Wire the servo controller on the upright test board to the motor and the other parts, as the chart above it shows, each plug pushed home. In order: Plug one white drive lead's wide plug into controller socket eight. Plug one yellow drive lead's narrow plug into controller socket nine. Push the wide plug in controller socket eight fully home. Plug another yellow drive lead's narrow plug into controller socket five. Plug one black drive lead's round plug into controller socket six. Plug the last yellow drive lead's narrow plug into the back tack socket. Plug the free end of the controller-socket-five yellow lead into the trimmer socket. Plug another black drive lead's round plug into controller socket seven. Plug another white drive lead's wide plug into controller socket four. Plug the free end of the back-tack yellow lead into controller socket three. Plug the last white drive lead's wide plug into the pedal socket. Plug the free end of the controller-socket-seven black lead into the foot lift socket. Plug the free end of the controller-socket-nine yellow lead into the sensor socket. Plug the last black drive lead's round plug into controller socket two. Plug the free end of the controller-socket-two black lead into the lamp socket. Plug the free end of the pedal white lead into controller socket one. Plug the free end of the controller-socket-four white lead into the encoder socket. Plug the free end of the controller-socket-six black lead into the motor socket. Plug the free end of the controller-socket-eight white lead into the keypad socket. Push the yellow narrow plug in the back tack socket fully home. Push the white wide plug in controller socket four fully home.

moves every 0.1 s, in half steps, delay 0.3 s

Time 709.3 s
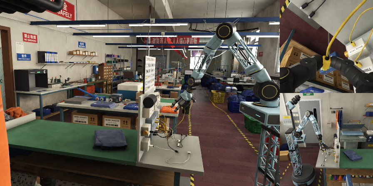C508 R600600697476589538415499448007t500484675i530595676m500514678r470594677e654440620

R490490513498474501500
R490492511499476503500
R490492513497478503500
R490492513496478502500
R492492512496478502500
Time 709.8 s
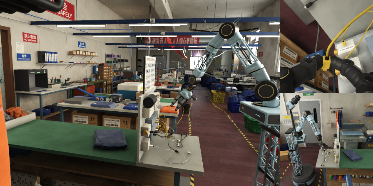C508 R597597700468589531429499429007t500484675i530595676m500514678r470594677e666438635

R491492510496480502500
R490492513497480503500
R490492513497478503500e545512552
R492494512495478502500
R490494511493478503500
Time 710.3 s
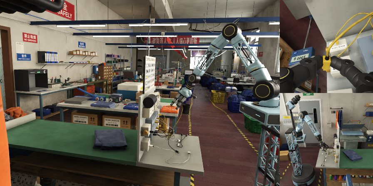C508 R594595703461590523444497417007t500484675i530595676m500514678r470594677e677439649

R489492514491478504500e551522563
R490492517490476507500e550526563
R489492516490476507500
R489492516490476507500
R488492516490476507500e537534556
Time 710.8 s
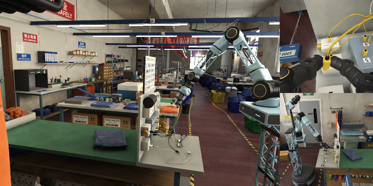C508 R592593707456589509463490408007t500484675i530595676m500514678r470594677e689444663

R490496517482476508500
R488498518471476513500
R494500520461480515500
R499502518451490517500
R500504511444496516500
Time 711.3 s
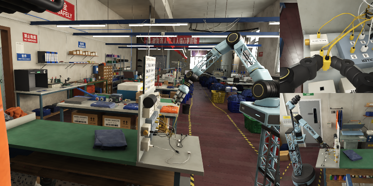C508 R588591710450585485485475404007t500484675i530595676m500514678r470594677e700455680

R501508508439498516500
R501510508439500516500
R502512505439500516500
R501512502439500516500e518630560
R500514500439500516500e509630551
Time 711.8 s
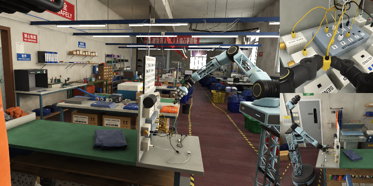C508 R588591712442564450495435424007t500484675i530595676m500514678r470594677e710477699

R498514501441500515500
R500514500445500513500
R501512497448500512500
R500510496456500510500
R498510496466500508500
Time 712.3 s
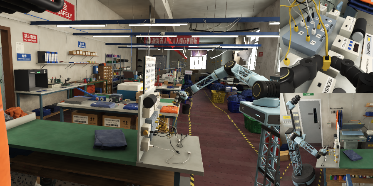C508 R588592713436523426505406467007t500484675i530595676m500514678r470594677e714509713

R498506496476500506500
R498504495484500503500
R488502499492500501500
R477502503
R462502508
